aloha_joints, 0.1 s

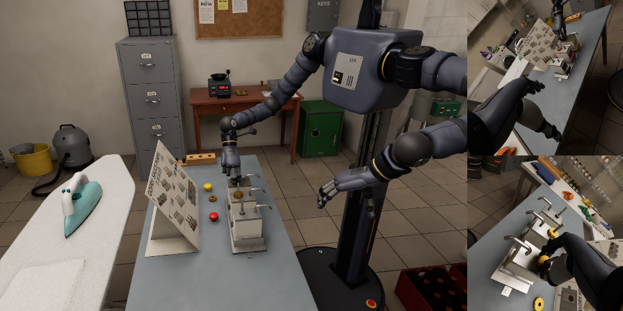R joints 22 27 -31 87 -119 68 131, 496 -135 147, -1 0 -100, 33 94 0, 24, tips 9 27 123, 24 63 125, 6 68 125, -10 41 58, -21 40 52. L joints 74 91 -91 109 114 -46 -51, 418 381 327, 0 0 -100, -57 82 0, 96, tips 15 12 123, 21 -106 124, 4 -106 125, -13 -107 122, -28 -104 102. Torso joints 934. Base. Camera 934 839 807, -36 -81 -46, -91 41 -2
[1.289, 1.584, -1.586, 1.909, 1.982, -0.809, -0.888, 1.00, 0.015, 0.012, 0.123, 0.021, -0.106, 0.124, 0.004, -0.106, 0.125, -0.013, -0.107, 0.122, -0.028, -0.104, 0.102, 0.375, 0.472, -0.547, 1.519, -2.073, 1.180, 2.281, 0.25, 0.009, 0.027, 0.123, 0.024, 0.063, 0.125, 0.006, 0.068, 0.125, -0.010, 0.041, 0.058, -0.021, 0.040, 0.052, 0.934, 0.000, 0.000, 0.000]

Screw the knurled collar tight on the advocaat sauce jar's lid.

[1.290, 1.582, -1.585, 1.909, 1.979, -0.809, -0.883, 1.00, 0.015, 0.012, 0.123, 0.021, -0.106, 0.124, 0.004, -0.106, 0.125, -0.013, -0.107, 0.122, -0.028, -0.104, 0.102, 0.305, 0.468, -0.510, 1.598, -2.216, 1.108, 2.509, 0.09, 0.023, 0.065, 0.106, 0.021, 0.046, 0.118, 0.005, 0.047, 0.116, -0.010, 0.041, 0.057, -0.021, 0.041, 0.052, 0.934, 0.000, 0.000, 0.000]
